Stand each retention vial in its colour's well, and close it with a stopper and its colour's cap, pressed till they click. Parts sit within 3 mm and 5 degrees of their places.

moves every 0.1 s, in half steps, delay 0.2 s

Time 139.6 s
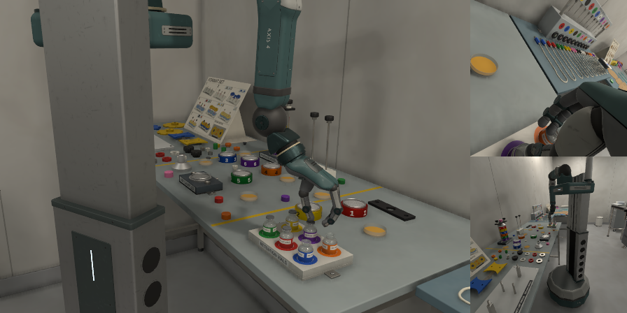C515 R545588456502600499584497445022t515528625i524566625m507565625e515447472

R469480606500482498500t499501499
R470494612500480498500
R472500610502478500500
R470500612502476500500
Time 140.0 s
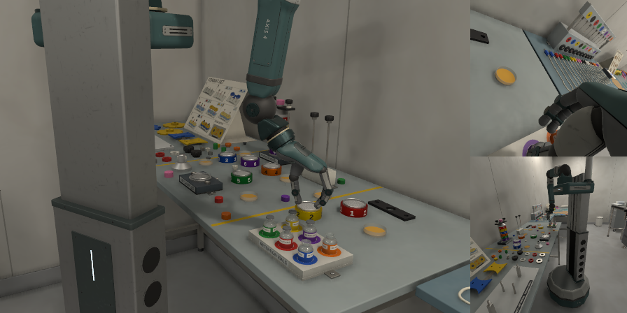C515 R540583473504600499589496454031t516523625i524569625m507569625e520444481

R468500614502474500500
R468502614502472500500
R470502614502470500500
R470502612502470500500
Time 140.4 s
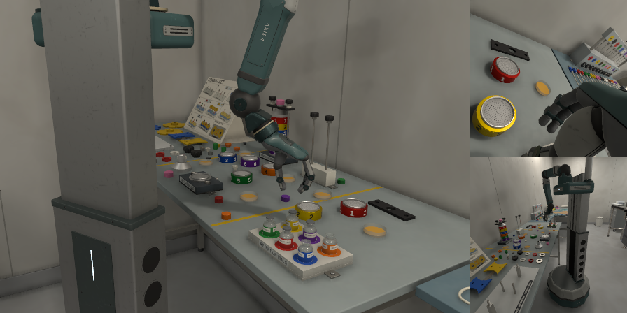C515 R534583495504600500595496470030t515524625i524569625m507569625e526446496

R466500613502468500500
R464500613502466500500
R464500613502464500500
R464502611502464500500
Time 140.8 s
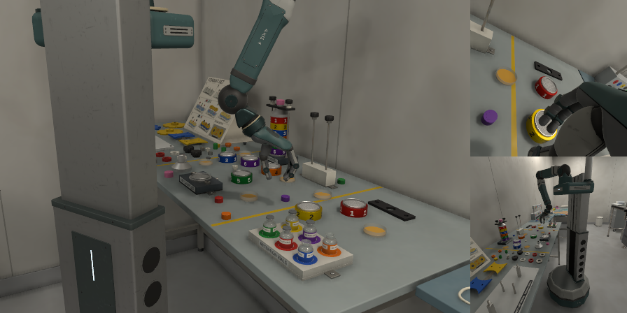C515 R527583518504600502600496492030t515524625i524569625m507569625e529449516

R462500611502462502500
R460500611502462502500
R458500609502462500500
R456500609502462500500
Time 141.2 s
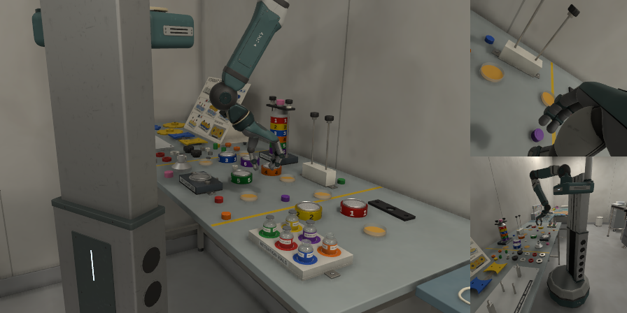C515 R521583537503600504599497515030t515524625i524569625m507569625e527451534

R456500609502462502500
R454500608502462502500
R452500608502462502500
R448500608502464502500
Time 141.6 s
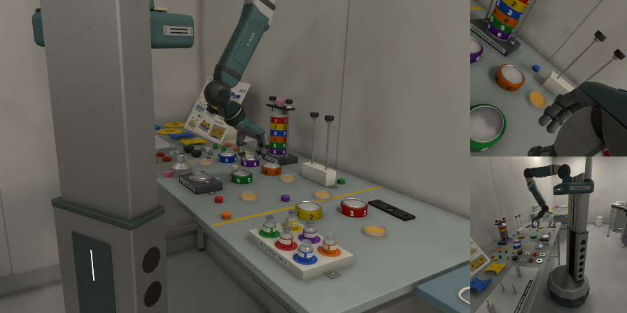C515 R511583561500600505589498545030t515524625i524569625m507569625e516450562

R447500606502464502500
R447500606502466500500
R447500606502468502500
R445500606502470502500
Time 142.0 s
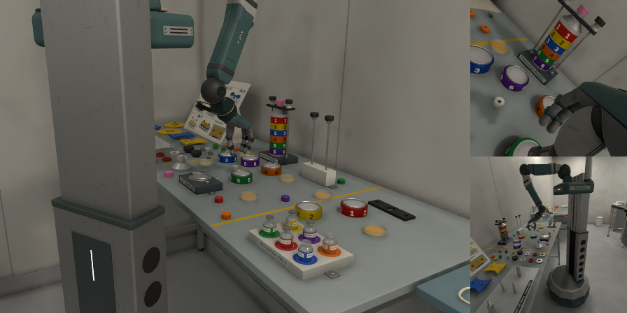C515 R503583580498600505577498564030t515524625i524569625m507569625e505448576

R443498603502470502500
R443498603502472502500
R445500602502474502500
R445504602500476502500
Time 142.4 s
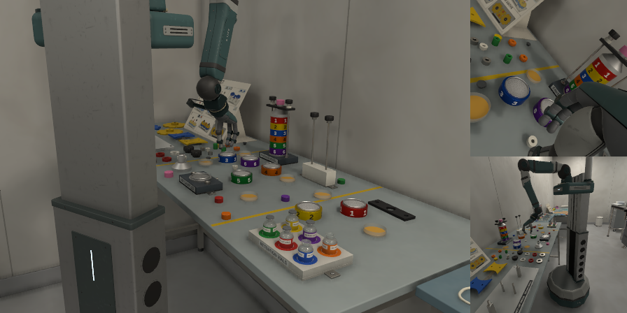C515 R490583604496600505559498581030t515524625i524569625m507569625e486444591

R447520598500478502500
R450536588502482502500
R465550561502488502500
R481552532
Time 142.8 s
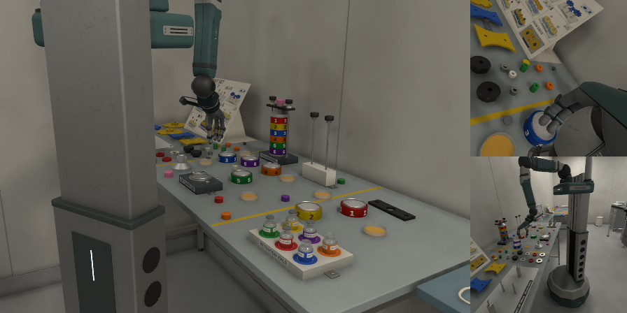C515 R481585621494600504546499589030t515524625i524569625m507569625e476444596

R493534511
R498512502
hold
hold
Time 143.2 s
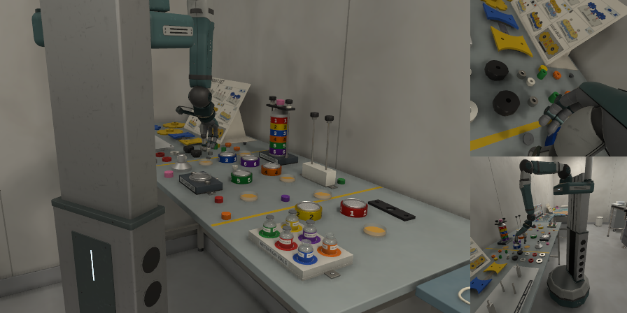C515 R476594630493600504542499591030t515524625i524569625m507569625e471454598

R499514508500498500500t500504499i500497500m500496500
R497530516
R496540518500496500500i500501500m499500500
R497538514t500506499i499500500m499499499
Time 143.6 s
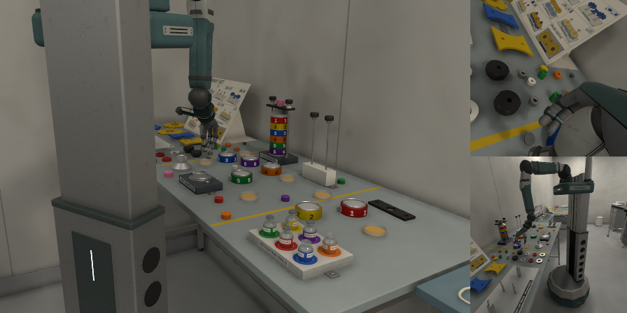C515 R476595631493600504541499591028t515525625i524568625m507568625e471455599

R497532506t500499500m500499500
R500522500t500503500i500497500m500497500
R504512498t500505498i500496499m500496499
R508504497500502500500t501508498i500496499m500495498
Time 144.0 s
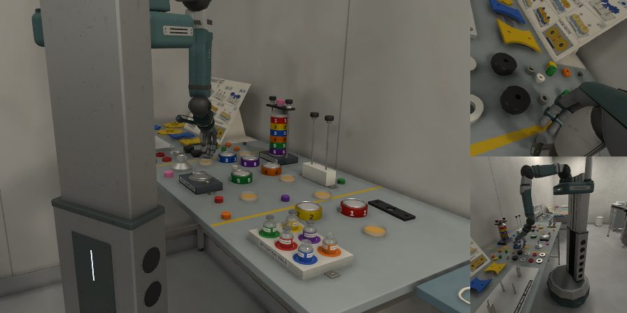C515 R475603633493600504540499592022t515529624i523567625m506566625e469464598

R506500497t500498501i500501501m500501501
Rt500500501i500501501m500499501
Rt500504499i500499500m500497499
Rt500508498i500496499m500495498
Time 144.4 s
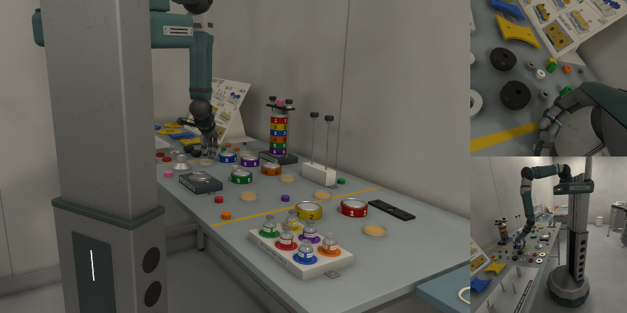C515 R476604633493600504541499591016t516533623i523564624m506563624e470464598

Ri500496499
Rm500496499
hold
Rm500495499
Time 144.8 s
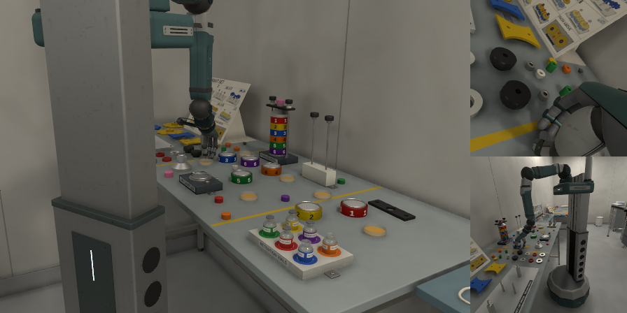C515 R476604633493600504541499591012t516535623i524562624m506563625e470464598

Ri500499500m500494498
Rt500505499
Rt500506499
Ri500499500
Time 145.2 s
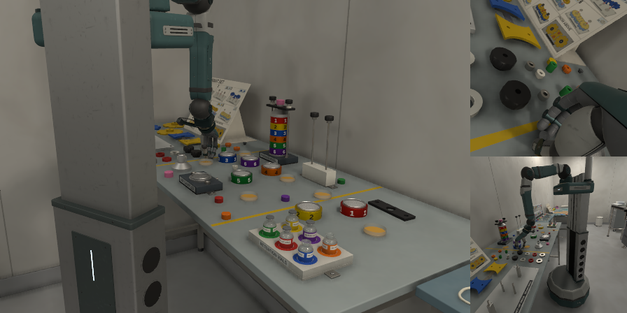C515 R476604633493600504541499591012t516535623i524561624m507563625e470464598

Rm499494498
Rt499507498i499498500
hold
hold
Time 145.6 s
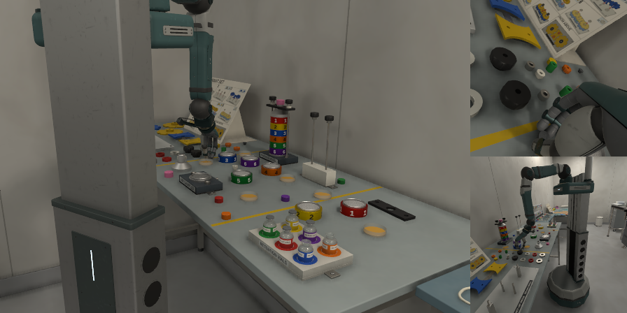C515 R476604633493600504541499591011t516535624i524560624m506562625e470464598

R502470500
R502440496
R510414483500504500500
R519410462500508500500
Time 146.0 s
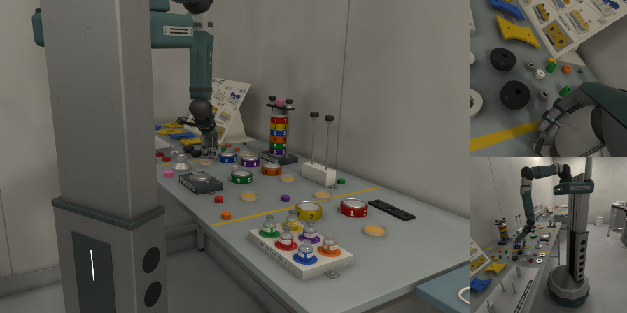C515 R476602633493600504541499591011t516535624i523560625m506562625e470462598

R534428435500514500500
R546456414500518500500
R553482400500524500500
R555494396500526500500
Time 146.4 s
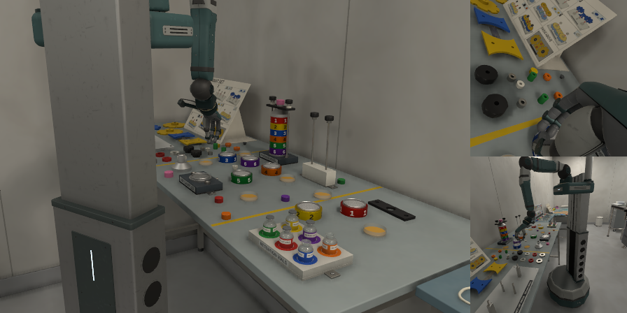C515 R481584623494600505547498588011t516535624i523560625m506562625e477444595

R555500394498528500500
R555502394498528500500
R555502394498530500500
R558500393500534500500
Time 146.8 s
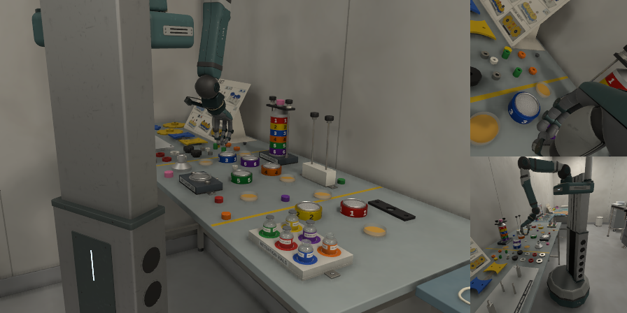C515 R492583603495600506562499578011t516535624i523560625m506562625e491445588

R558500393500536500500
R555500394500536500500
R552502392498536500500
R550500390498538500500
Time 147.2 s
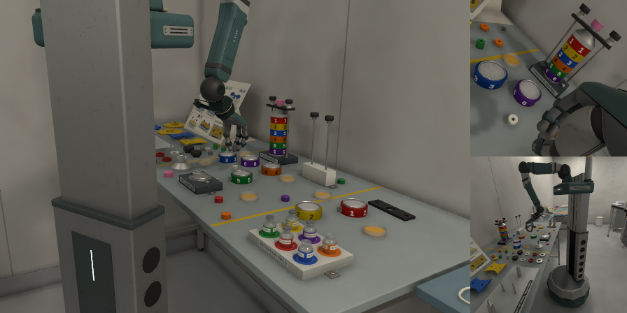C515 R503583582496600507579499561011t516535624i523560625m506562625e507448575

R546500392500538500500
R544500391500540498500
R540500391500540498500
R537500393498540500500t498507498i500498499m500493498
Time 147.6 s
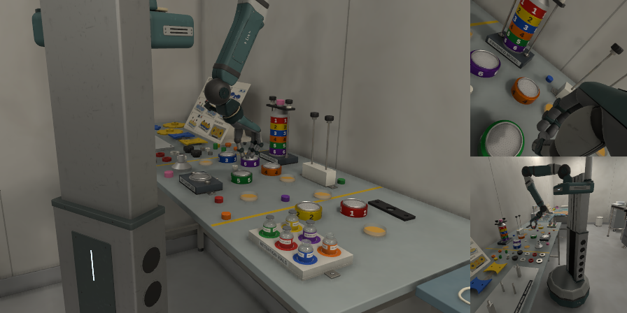C515 R512583560498600508593499538011t516535624i523560625m506562625e520450555

R535500393498538500500
R533500392498538500500
R530500390498540500500
R530500388500540500500
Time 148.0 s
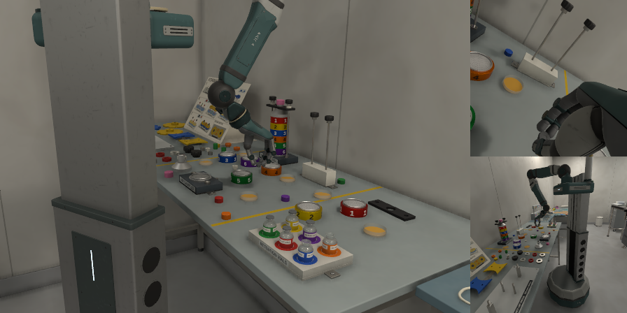C515 R520583539500600508599499511011t515535624i523559624m506562626e527450533

R526500386498540500500
R524500384498538500500
R520500381498538500500
R518500381498538500500
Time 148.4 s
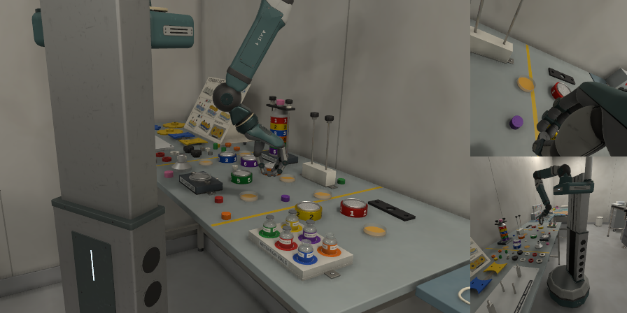C515 R526583517502600508598499482011t515535624i523559624m506562626e528449509

R514500381498536500500
R512500383498534500500
R510500382498532500500
R508498380498530500500
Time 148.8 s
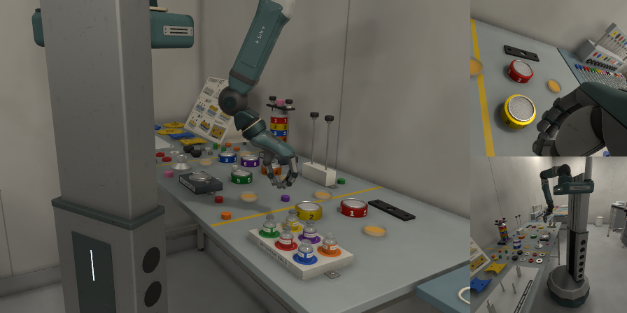C515 R529583493504600507591499458011t515535624i523559624m506562626e523446488

R508498380498528500500
R508500380500528500500t500508498i501500500m500493497
R508500382500526500500
R508500382500524500500
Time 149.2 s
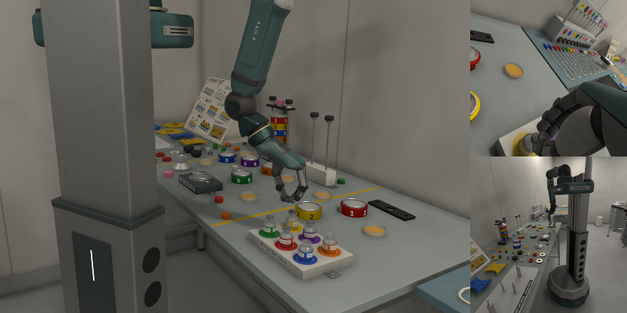C515 R532583472506600506581499441011t515535624i523559624m506562626e517444475

R508504384498520500500i499499500
R507508392498518500500
R505516420498512500500
R502522450500508500500
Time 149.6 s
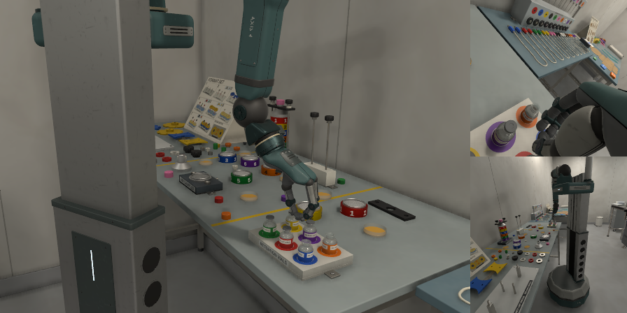C515 R534584446507600505569499427011t515535624i523559624m506562626e507444461

R500516478
R499506492
hold
R498500500
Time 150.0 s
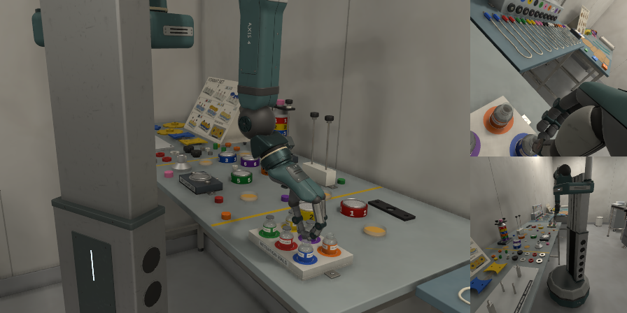C515 R535587437507600504565499424011t515535624i523559624m506562626e505447459

hold
R504502502
R506504503500498500500
R506506503
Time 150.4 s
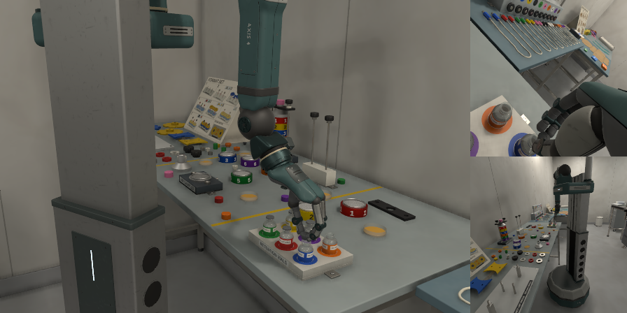C515 R535587437507600504565499424011t515535624i523559624m506562626e505448459

R502508502
R500510500
R500510500t500506498m500494498
R500506500t500502499m500498499
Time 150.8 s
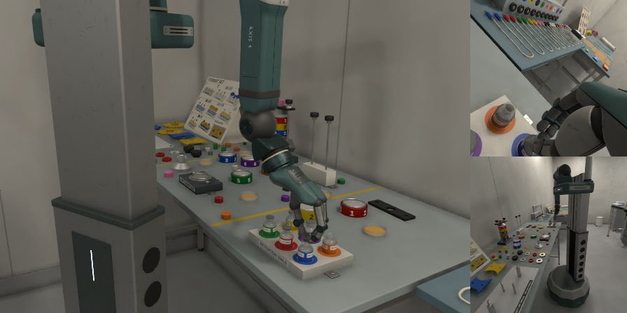C515 R536589437507600504565499424011t515535624i523559624m506562626e505449459

Rt500499500i500501500m500501500
Rt500497500i500504500m500503500
Rt500495500i500506500m500505500
Rt500492500i500507500m500506499
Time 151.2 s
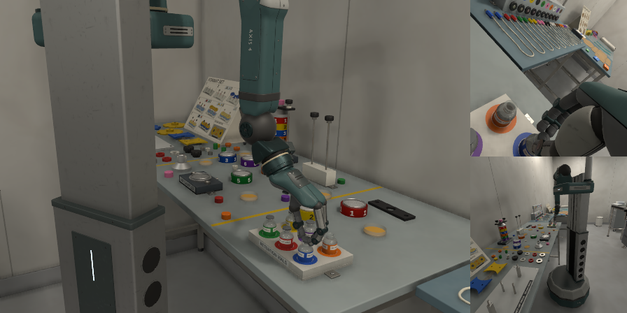C515 R536590437507600504565499424014t515533624i523560624m506564626e505450459

Rt500494500i501505501m500503499
Rt500497500m500501500
hold
hold
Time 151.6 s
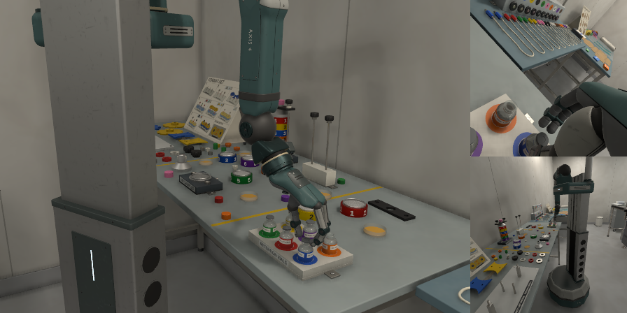C515 R536590437507600504565499424027t515526624i524567625m506568625e505450459

R502484496498498502500
R507472491498494504500
R516476481495488508500
R522494476493484511500
R518510481495488508500
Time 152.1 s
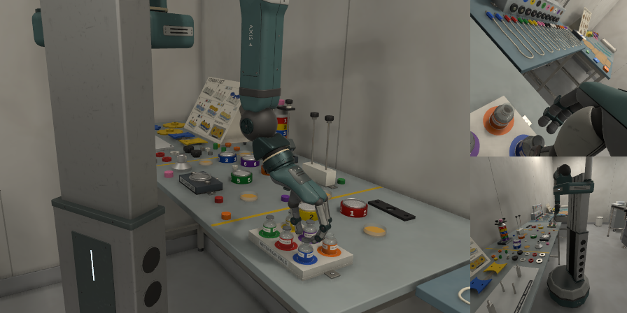C515 R536587436505600503567499426027t515526624i524567625m506568626e505447459

R507520493498494504500
R500522500
R498522500
R498528500
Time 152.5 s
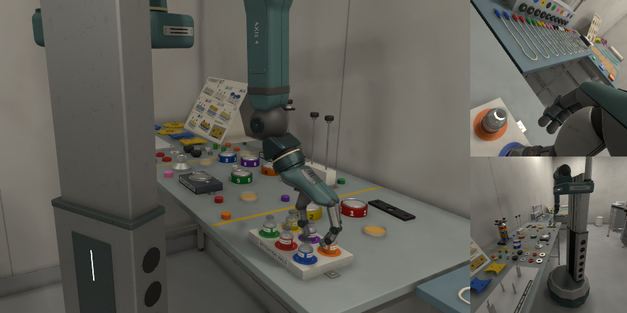C515 R539588433500600500573500431027t515526624i524567625m506568626e505448459

R500534500t500500501
R500534500
hold
hold
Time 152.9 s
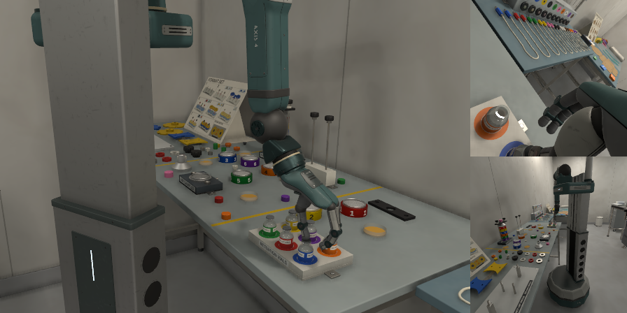C515 R539589433499600501573501431028t514525624i524567625m506568626e506450459

R495504506t501501502
R492478517496498498500t501501502i500502500m500501500
R492462549496492496500t501498501
R484458589496488496500i500501500
